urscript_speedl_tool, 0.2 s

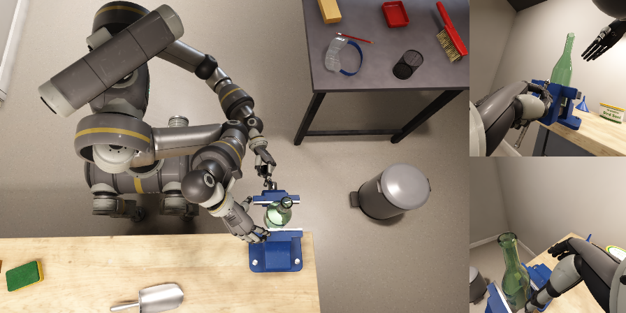R 55 817 131, 49 84 23, 42 0 -91, 81, tips 13 -11 103, 18 88 105, 4 90 105, -11 90 102, -23 88 86. L 77 1027 284, -29 30 -91, -76 50 41, 0, tips 28 -65 79, 24 -75 106, 4 -33 53, -8 -31 49, -19 -31 46. Camera 1973, 0 94 34, 100 0 0

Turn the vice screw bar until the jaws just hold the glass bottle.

speedl(in_tool([0.000, 0.000, 0.000, 0.00, 0.00, 0.00]), a=5) # right
rq_move(0) # right
set_thumb([0.000, 0.000, 0.000]) # right
set_index([0.000, 0.000, 0.000]) # right
set_middle([0.000, 0.000, 0.000]) # right
set_ring([0.000, 0.000, 0.000]) # right
set_little([0.000, 0.000, 0.000]) # right
speedl(in_tool([-0.121, -0.097, -0.038, 0.00, 0.00, 0.00]), a=5) # left
rq_move(255) # left
set_thumb([0.000, 0.000, 0.000]) # left
set_index([0.007, -0.018, -0.005]) # left
set_middle([0.000, 0.000, 0.000]) # left
set_ring([0.000, 0.000, 0.000]) # left
set_little([0.000, 0.000, 0.000]) # left
